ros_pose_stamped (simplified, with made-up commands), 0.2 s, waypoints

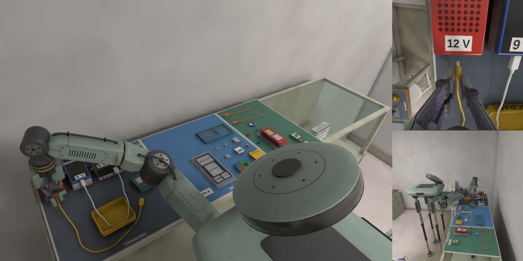R 690 394 54, 0 0 -100, 3 -100 0, 9. Base. Camera -51 387 833, 64 -48 -61, -56 -83 7
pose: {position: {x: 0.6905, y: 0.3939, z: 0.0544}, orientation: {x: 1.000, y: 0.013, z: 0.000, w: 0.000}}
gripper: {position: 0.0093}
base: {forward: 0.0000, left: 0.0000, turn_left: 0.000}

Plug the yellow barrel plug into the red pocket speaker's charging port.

pose: {position: {x: 0.6930, y: 0.3934, z: 0.0530}, orientation: {x: 1.000, y: 0.013, z: 0.001, w: 0.000}}
gripper: {position: 0.0000}
base: {forward: 0.0002, left: 0.0001, turn_left: 0.000}
